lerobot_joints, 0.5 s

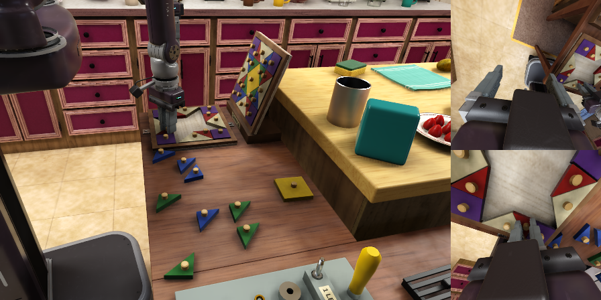R joints -31 46 41 89 -1 4 5, 343 -23 33, 0 0 -100, 44 -90 0, 18. L joints 14 27 32 90 1 30 -14, 450 283 196, 1 0 -100, 0 -100 0, 94. Torso joints 799. Base. Camera 132 -820 502, 37 74 -55, 91 -42 5
{"right_j1.pos": -30.5, "right_j2.pos": 46.3, "right_j3.pos": 40.8, "right_j4.pos": 89.2, "right_j5.pos": -0.7, "right_j6.pos": 3.7, "right_j7.pos": 5.3, "right_grip.pos": 19, "left_j1.pos": 13.7, "left_j2.pos": 27.4, "left_j3.pos": 31.9, "left_j4.pos": 89.6, "left_j5.pos": 0.5, "left_j6.pos": 30.5, "left_j7.pos": -14.2, "left_grip.pos": 100, "t1.pos": 798.9, "forward.pos": 0.0, "left.pos": 0.0, "turn_left.pos": 0.0}

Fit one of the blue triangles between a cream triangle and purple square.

{"right_j1.pos": -28.0, "right_j2.pos": 39.8, "right_j3.pos": 41.4, "right_j4.pos": 94.8, "right_j5.pos": -0.4, "right_j6.pos": 4.0, "right_j7.pos": 4.4, "right_grip.pos": 19, "left_j1.pos": 13.7, "left_j2.pos": 27.4, "left_j3.pos": 31.9, "left_j4.pos": 89.6, "left_j5.pos": 0.5, "left_j6.pos": 30.5, "left_j7.pos": -14.2, "left_grip.pos": 100, "t1.pos": 798.9, "forward.pos": -0.2, "left.pos": 0.0, "turn_left.pos": 0.0}
